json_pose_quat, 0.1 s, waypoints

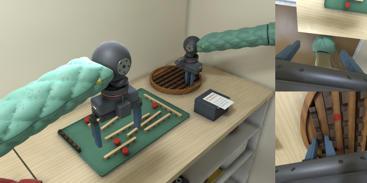R 874 -475 35, 0 0 -100, 99 12 0, 19. L 507 180 298, 0 0 -100, 0 -100 0, 110. Camera 32 442 769, 69 -48 -54, -59 -81 -4
{"right": {"position": [0.874, -0.475, 0.035], "rotation": [0.000, -0.662, -0.749, 0.000], "gripper": 0.019}, "left": {"position": [0.507, 0.180, 0.298], "rotation": [0.001, -1.000, -0.001, 0.001], "gripper": 0.110}}

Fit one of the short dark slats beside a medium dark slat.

{"right": {"position": [0.873, -0.475, 0.040], "rotation": [-0.002, -0.664, -0.748, 0.002]}, "left": {"position": [0.506, 0.180, 0.298]}}
